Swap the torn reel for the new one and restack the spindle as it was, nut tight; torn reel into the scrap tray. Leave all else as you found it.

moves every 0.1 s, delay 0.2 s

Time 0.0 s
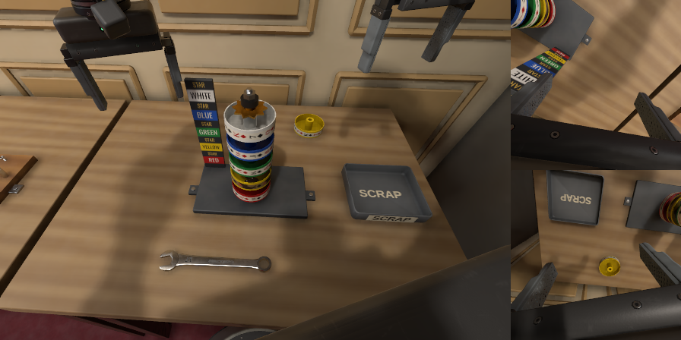C550 R558545345500600500404500471110e603477299 L456557338500600500404500471110e432473273 E483550

hold
R500498500 L500497500
R500492500e500492500 L500491500e500492500
R500483500e500483500 L500483500e500483500
R500475499e500476499 L500476500e500476500
R500471499e498474498 L500472499e501475498
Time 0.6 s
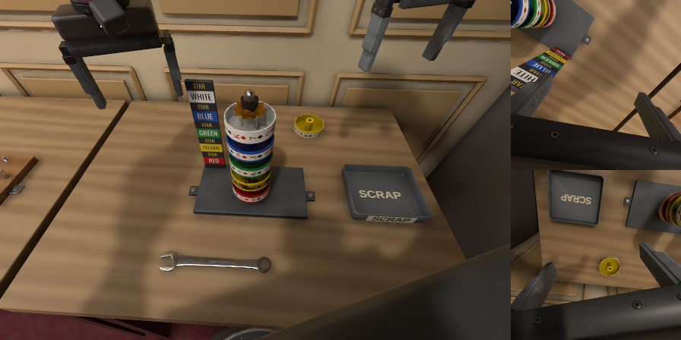C550 R559545345500600500404500471110e603478299 L456556338500600500404500471110e432474273 E483550

R500474499e498476499 L500474499e501476498
R500476500e499477499 L500476500e500477499
R500479500e500478500 L500479500e500478501
R500477501e500477500 L500478500e500478500
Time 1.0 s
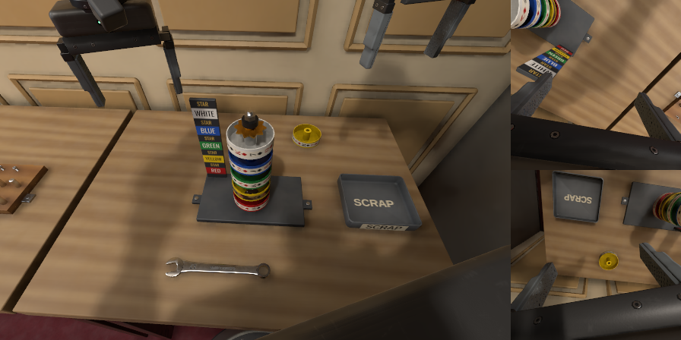C550 R559544345500600500404500471110e603477298 L456555338500600500404500471110e432474272 E483550

R500478500e500478501 L500479500e500478500
R499479500e501478501 L499479500e499478501
R499484499e503481503 L499484500e498479503
R500491500e503488503 L500491500e498487502
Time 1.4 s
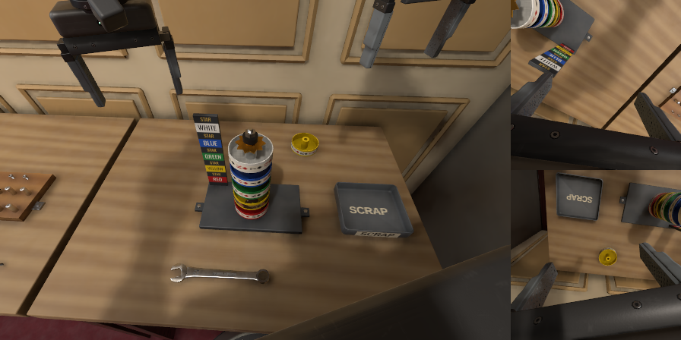C550 R559544345500600500404500471110e603476299 L456556338500600500404500471110e432473272 E483550

hold
hold
hold
hold
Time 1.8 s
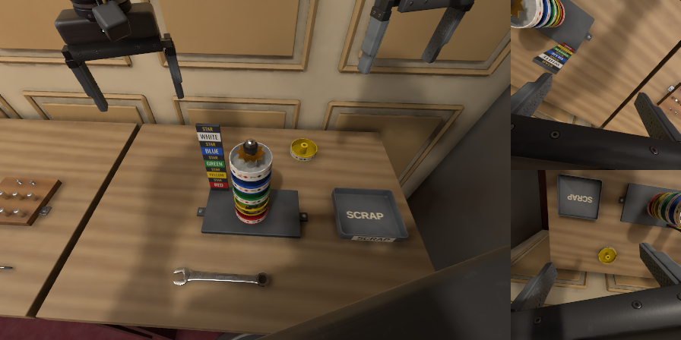C550 R559546345500600500404500471110e603477299 L456557338500600500404500471110e432473273 E483550

hold
B499500498
B496500489
B490500475
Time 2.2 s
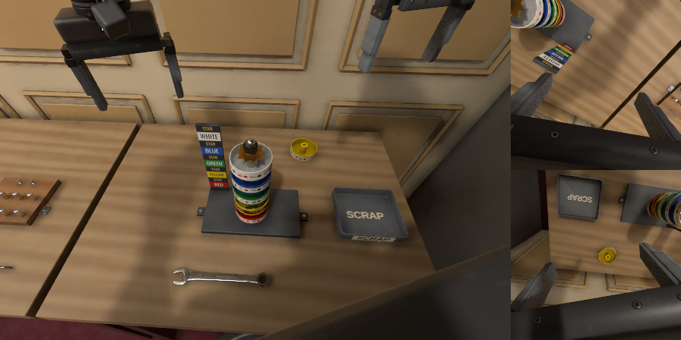C550 R559546345500600500404500471110e603477299 L456557338500600500404500471110e432473273 E483550

B484501459
R504499496 L504498497 B478501445
B474501436
B471502429
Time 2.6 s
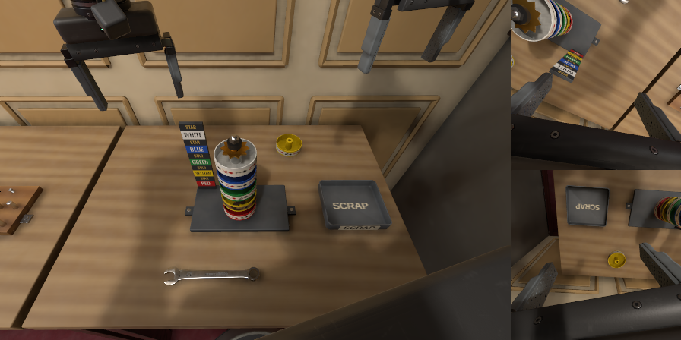C550 R559546345500600500404500471110e604477299 L456557338500600500404500471110e432473273 E483550

B470502424
B470502425
L499500500 B471502429
B473502434
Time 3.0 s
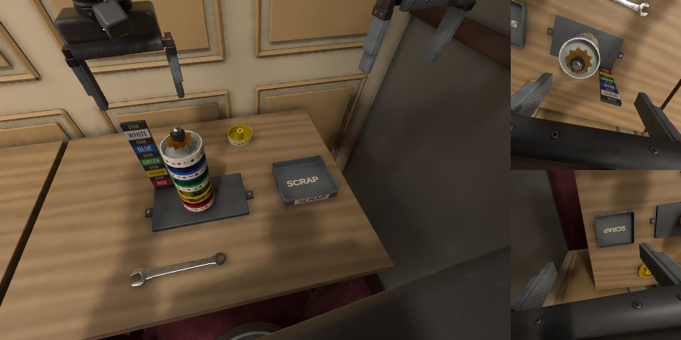C550 R559546345500600500404500471110e601477303 L456557338500600500404500471110e430473272 E483550

B477501443
B482501457
B488501470
R496500502 L496501502 B494500485
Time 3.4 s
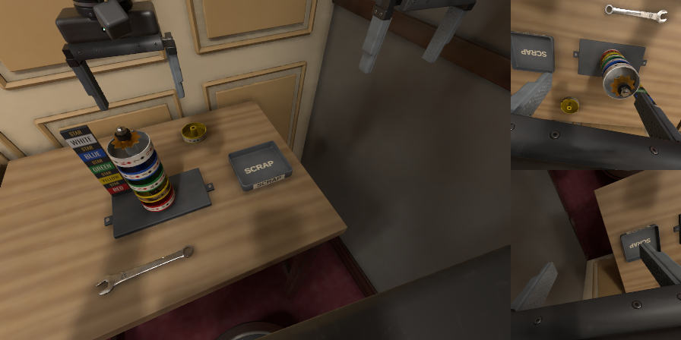C550 R559546345500600500404500471110e603477300 L456557338500600500404500471110e431473274 E483550

R496500503 L496501501
hold
hold
hold
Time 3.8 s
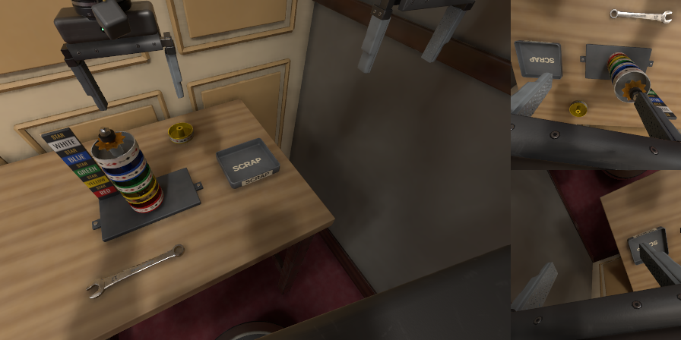C550 R558546345500600500404500471110e604477299 L456557338500600500404500471110e432473273 E483550

hold
E504500
E524500
E555500
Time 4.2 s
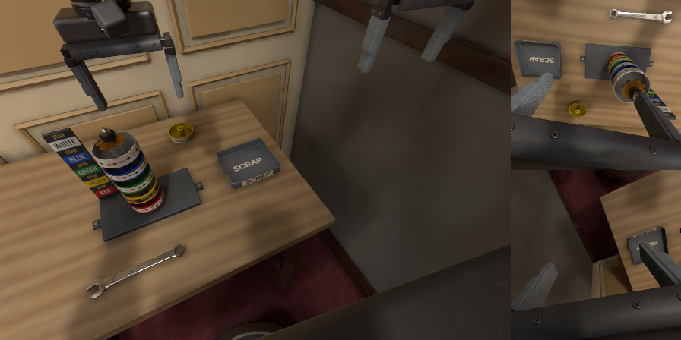C550 R559546344500600500404500472110e603477299 L457557338500600500404500472110e432473274 E483550

E587500
E605500
E602500
E577500
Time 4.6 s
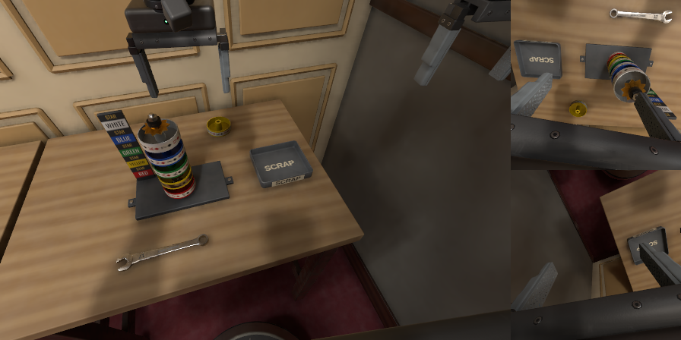C550 R588546324500600500400500500110e618477267 L488557347500600500400500500110e446473291 E500550

hold
hold
hold
hold
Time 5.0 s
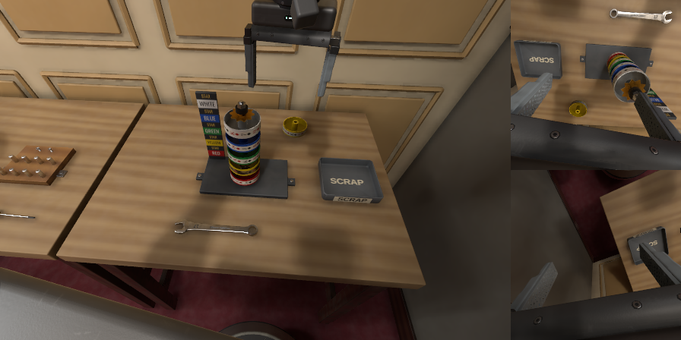C550 R609546298500600500403500526110e623477236 L518557346500600500403500526110e463473303 E515550

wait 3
B500500504
B500500513
B500500528
R498500501 L498500501 B500500543
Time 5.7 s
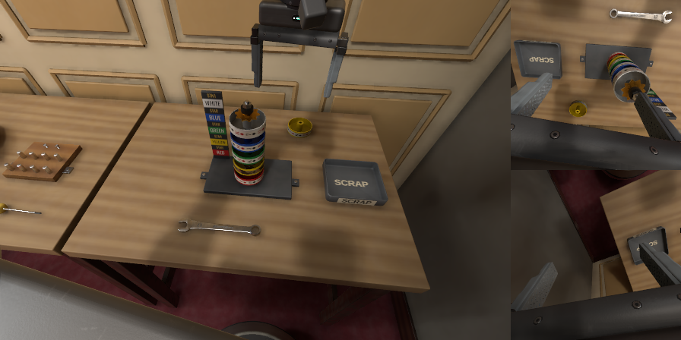C550 R609546298500600500404500527110e623477236 L518557346500600500404500527110e463473303 E515550

B500500555
R497499502 L497500501 B500500565
L498500500 B500500571
B500500576
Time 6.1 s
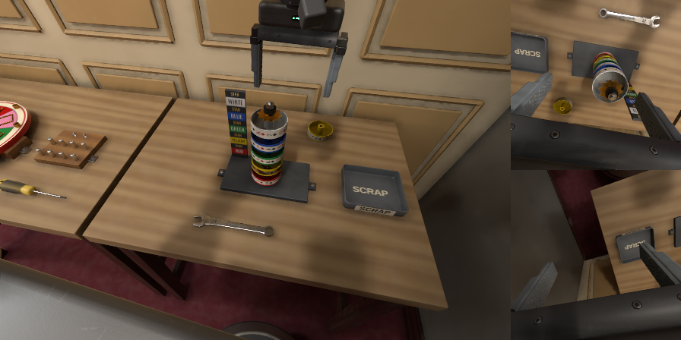C550 R609546298500600500404500527110e623477235 L518557346500600500404500527110e463473304 E515550

R500500500 B500500577
L499500500 B500500575
L499500500 B500500569
B500500562
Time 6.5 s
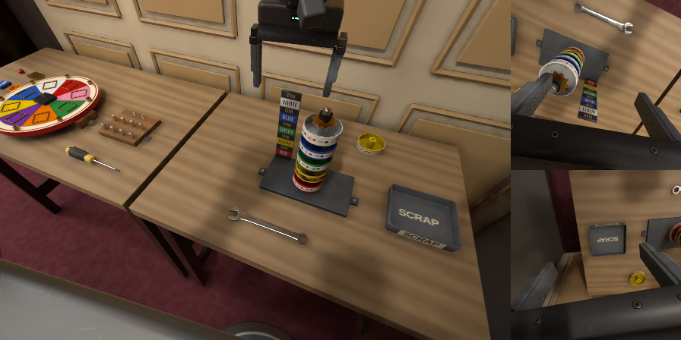C550 R609546298500600500404500527110e622477239 L518557346500600500404500527110e461473303 E515550

B500500550
R501500498 B500500538
L502499499 B500500524
hold
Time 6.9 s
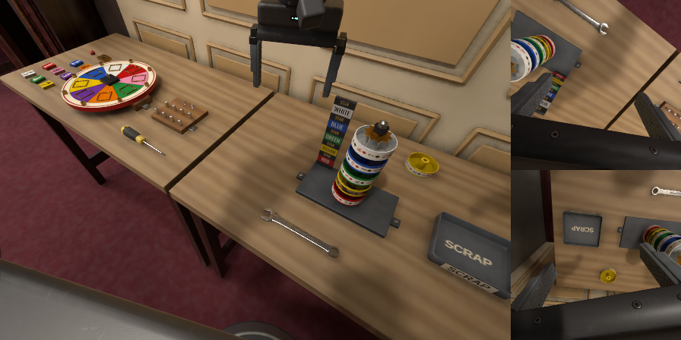C550 R609545298500600500404500527110e623477237 L518557346500600500404500527110e463473303 E515550

R502500498 L502500499
hold
hold
hold
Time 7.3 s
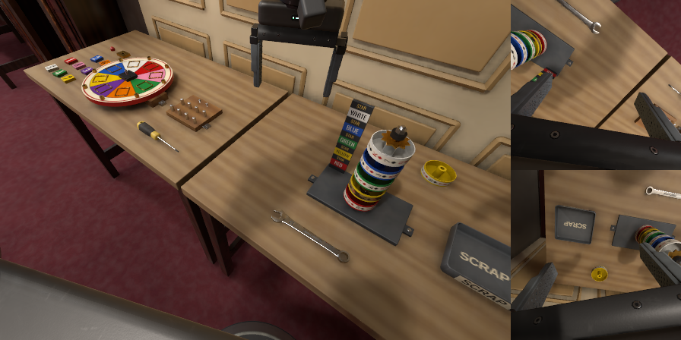C550 R609546298500600500404500527110e623477235 L518557346500600500404500527110e464473304 E515550

hold
hold
R503500499501500500500
R509499498503499500500
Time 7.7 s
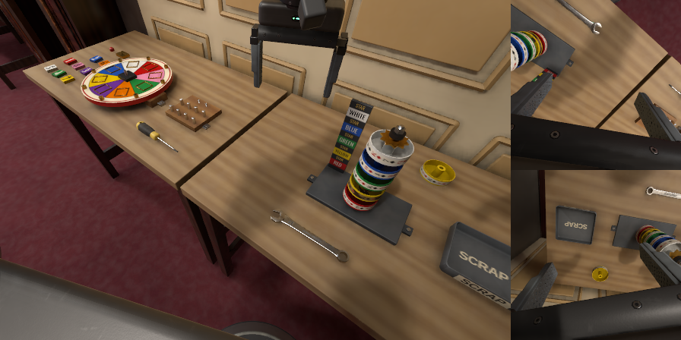C550 R609546298500600500404500527110e623477235 L518557346500600500404500527110e464473304 E515550

R516499496505498501500
R524499495507497501500e513507475
R532501493510497501500e517511467
R538502491513495501500e522517460
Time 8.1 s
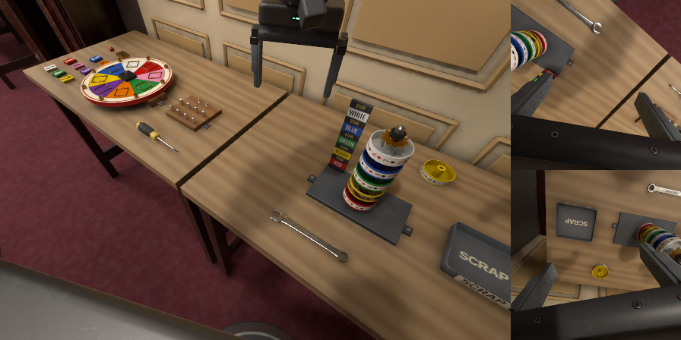C550 R615545296499600506403498524110e627479229 L518557346500600500404500527110e464473304 E515550

R541506490515494501500e527526455
R542511490516492501500e528533454
R541517492517491501500e529542454
R537523495519490501500e530550457
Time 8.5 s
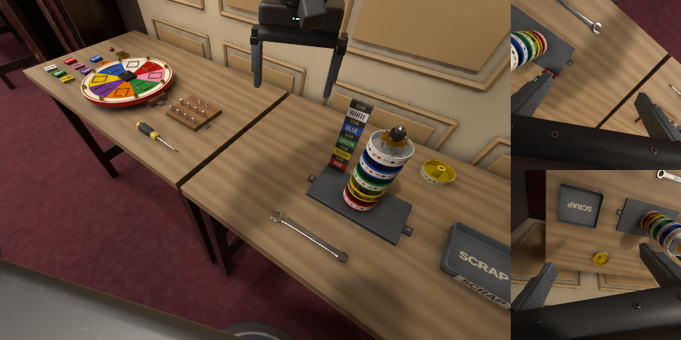C550 R631548293496597525401492515110e637488212 L518557346500600500404500527110e464473304 E515550

R531529501520488500500e530558462
R523533508521486499500e529565471
R513536517521485499500e526569482
R501536527521484498500e524572493
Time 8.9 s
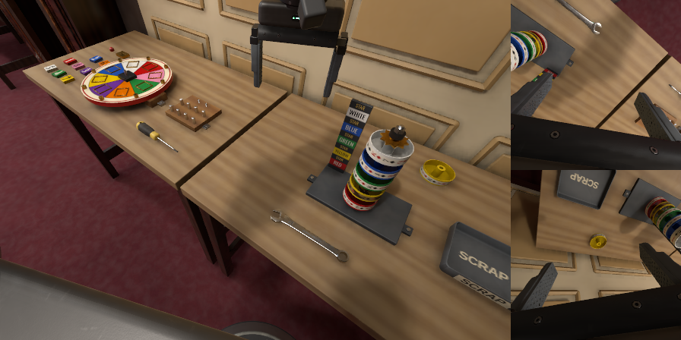C550 R643557292490588546401489499110e648511197 L518557346500600500404500527110e464473304 E515550

R489533536521483496500e521571505
R478528543521483495500e518569517
R468521546521483495500
R460515549520483494500e510556533
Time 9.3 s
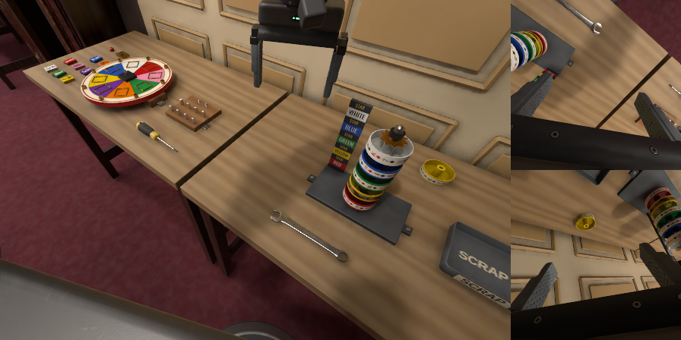C550 R642571304479572567404497473110e657539198 L518557346500600500404500527110e463473304 E515550

R455507548519483493500e506550540
R451501546518484492500e503540544
R452498540516486493500e500529541
R455494533514488494500e498520538
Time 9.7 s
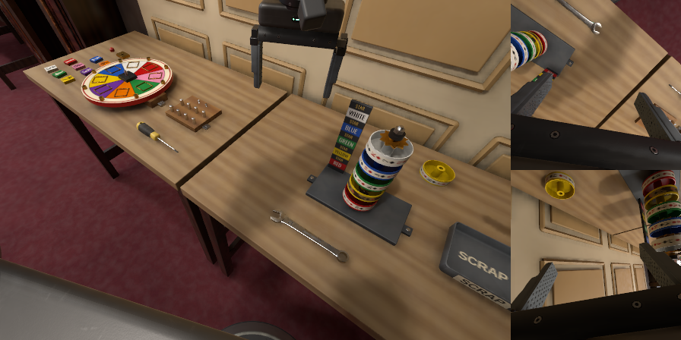C550 R626576323467554577413515453110e660559214 L518557346500600500404500527110e463473304 E515550

R460492526512490494500e497515533
R468492519510492495500e497511525
R476494513507494496500e497508520
R486497508504496498500e498502513
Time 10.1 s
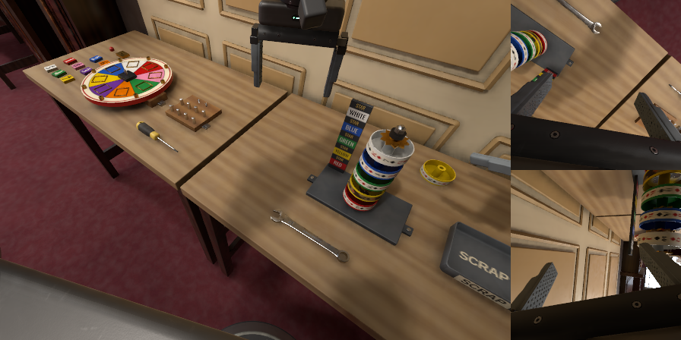C550 R608574337458542581425534443110e659566227 L518557346500600500404500527110e464473304 E515550

R494498503
hold
R500499499
hold
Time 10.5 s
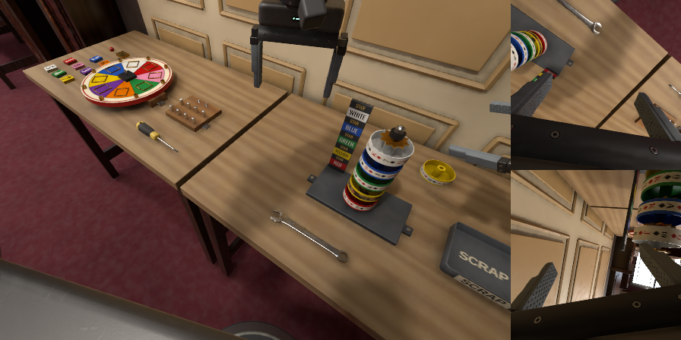C550 R604573339456540581428538442110e658567230 L518557346500600500404500527110e464473304 E515550

hold
R498498501502498496500
R495495502504496491500
R489490503508491482500
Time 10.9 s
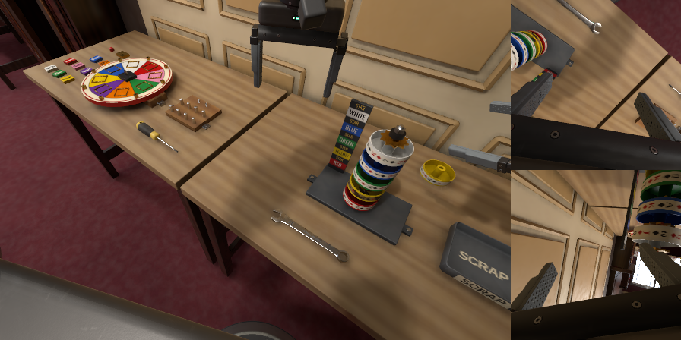C550 R603572339456540580430541442110e658567230 L518557346500600500404500527110e464473304 E515550

R485486504512487474500
R480482506515483467500
R478482507517481463500
R477482508518479461500
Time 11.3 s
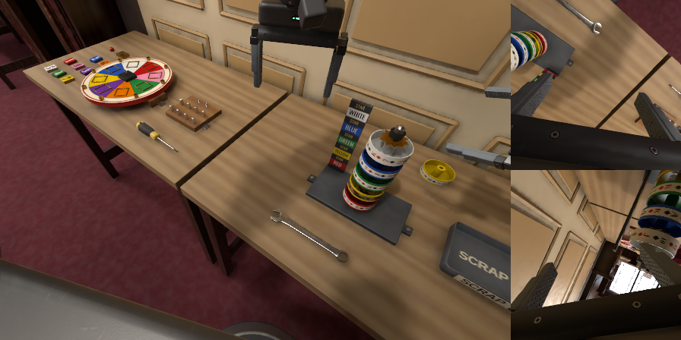C550 R598568340457543579457567440110e657565239 L518557346500600500404500527110e464473304 E515550

R477484508518478460500
R477485507518477460500
R477487507518477461500
R477489507518476461500
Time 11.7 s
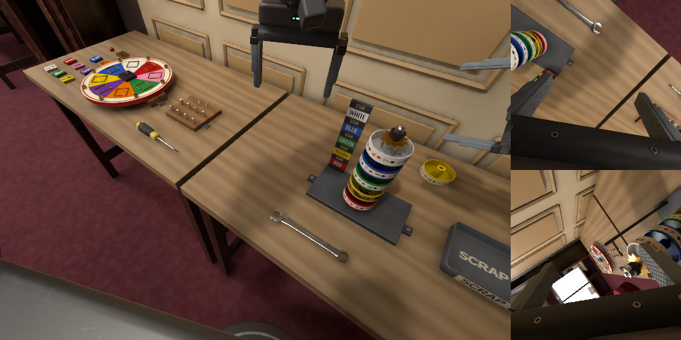C550 R589561344457547577517588456110e654560252 L518557346500600500404500527110e464473304 E515550

R477491507518476461500
R477492507518475461500e490477523
R477494507517475462500e490475520
R478495507517474462500e490475518
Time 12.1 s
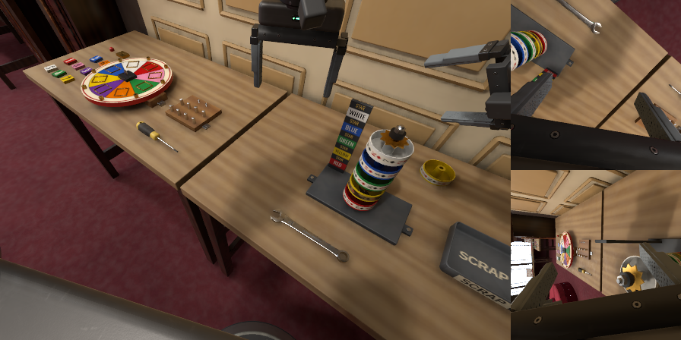C550 R579557347459552575576565498110e650553263 L518557346500600500404500527110e464473304 E515550

R478497507517474463500e489474516
R480498507515476467500
R483500505513479472500
R487500503509485480500
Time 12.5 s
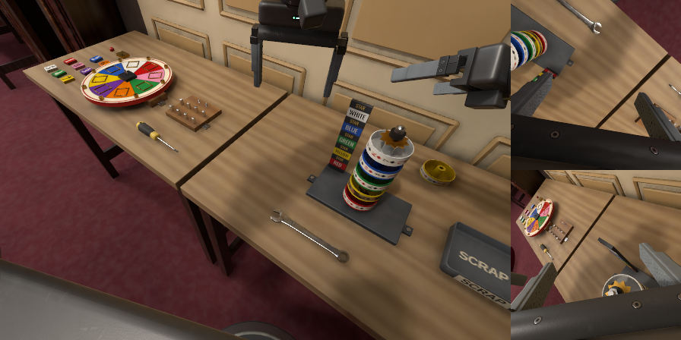C550 R571556350460556573591523533110e646543270 L518557346500600500404500527110e464473304 E515550

R492500502506491487500
R496499501503495494500
hold
R500500500500500500500
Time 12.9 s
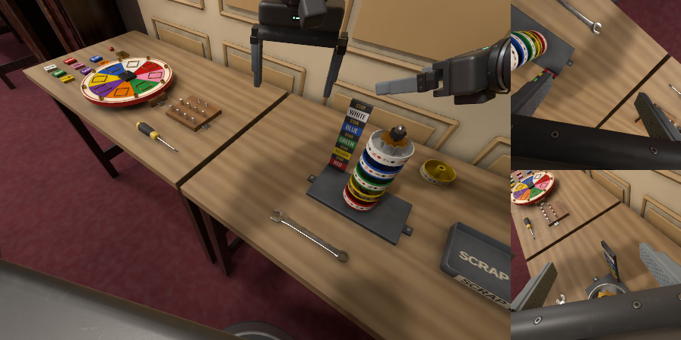C550 R567556351460557572587500549110e643541274 L518557346500600500404500527110e464473304 E515550

hold
hold
B500500496
B499500486
B498500470
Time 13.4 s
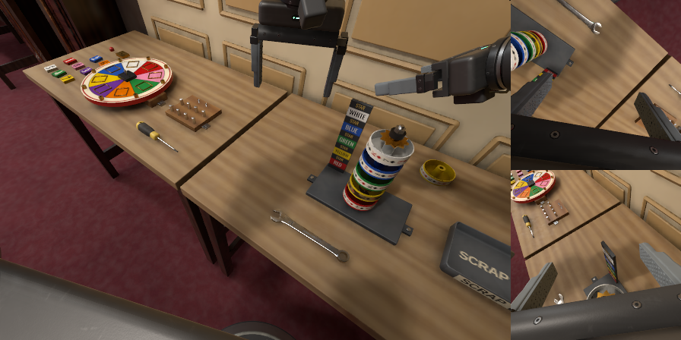C550 R567556351460557572587500548110e643541274 L518557346500600500404500527110e464473304 E515550

R502499498 L502500499 B496500454
R503499497 L503499498 B495500440
R503499497 L503499498 B495500431
B495500427
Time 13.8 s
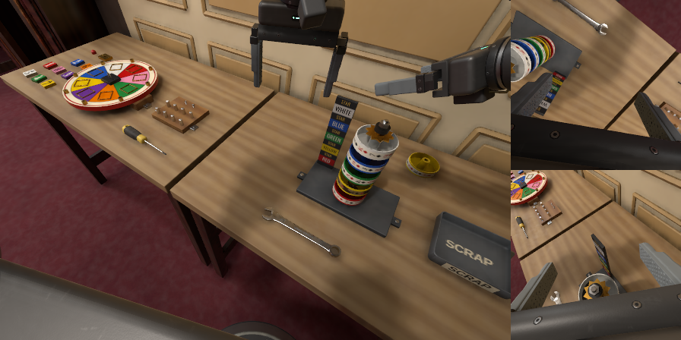C550 R568556351460557572588500548110e645540270 L518557346500600500404500527110e466473304 E515550

R500500500 B494500427
B494500431
B495500437
B496500448
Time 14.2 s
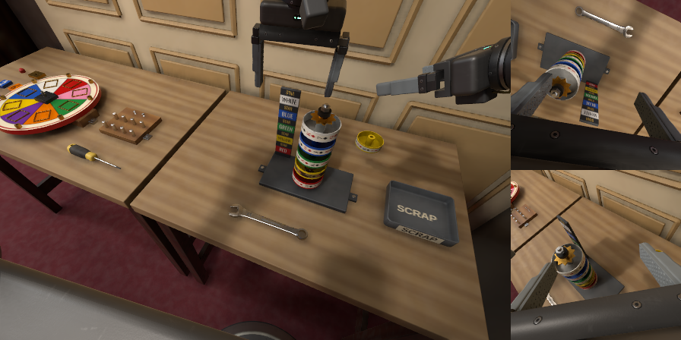C550 R568556350460557572587501548110e644541270 L519557346500600500404500527110e466473304 E515550

B497500463
R498500501 L498501501 B498500479
R497500502
R496500502 L496500501
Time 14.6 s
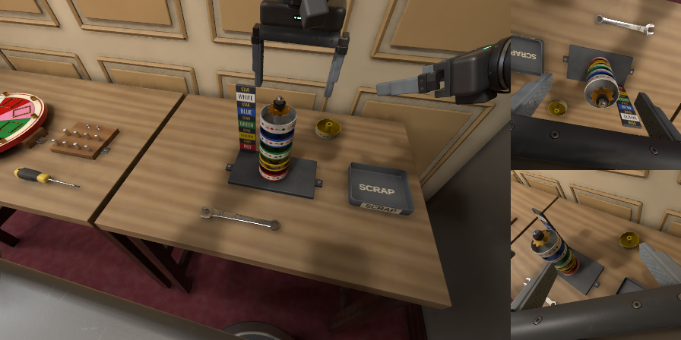C550 R568556351460557572587501548110e643541273 L519557346500600500404500527110e464473304 E515550

hold
hold
hold
R500504499 L500501502500495500500
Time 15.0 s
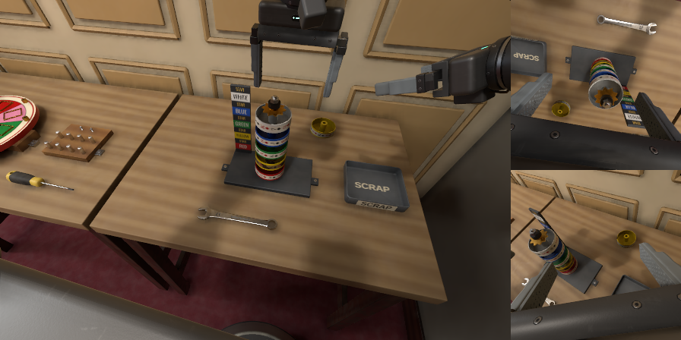C550 R567556351460557572587500548110e643541274 L518557346500600500404500527110e464473303 E515550

R498509499 L497504507500488500500
R495518500 L495508514500477500500
R493525500 L494511519500467500460
R492535499 L493514525500457500460
